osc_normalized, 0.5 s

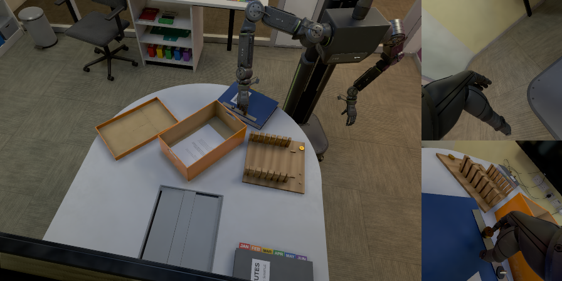R 229 -539 818, 0 0 -100, 99 -10 0, 29, tips 12 13 105, 11 72 105, 6 36 62, -8 34 55, -18 33 50. L 106 244 502, 0 0 -100, -100 0 0, 81, tips 13 10 103, 18 -89 104, 3 -90 105, -11 -90 102, -24 -88 86. Base. Camera 1180 -835 1914, -57 7 -82, 10 100 1

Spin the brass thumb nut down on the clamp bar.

[-0.117, 0.040, -0.006, 0.000, 0.000, 0.000, 0.39, 0.000, 0.000, 0.000, 0.011, -0.033, -0.001, 0.000, 0.000, 0.000, 0.000, 0.000, 0.000, 0.000, 0.000, 0.000, 0.000, 0.000, 0.000, 0.000, 0.000, 0.000, -1.00, 0.000, 0.000, 0.000, 0.000, 0.000, 0.000, 0.000, 0.000, 0.000, 0.000, 0.000, 0.000, 0.000, 0.000, 0.000, 0.000, 0.000, 0.000]
